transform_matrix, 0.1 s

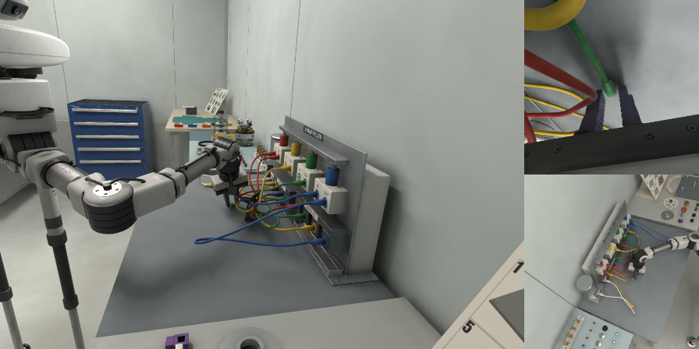R 726 250 819, 1 40 -92, -83 -50 -23, 21. Base. Camera 926 -680 1240, -10 94 -32, 99 13 5
matrix: 0.553 -0.833 0.014 0.726 -0.766 -0.502 0.401 0.250 -0.327 -0.233 -0.916 0.819; gripper: 0.021
base: 0.000 0.000 0.000

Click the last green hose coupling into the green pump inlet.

matrix: 0.553 -0.833 0.015 0.729 -0.767 -0.502 0.400 0.246 -0.326 -0.233 -0.916 0.817
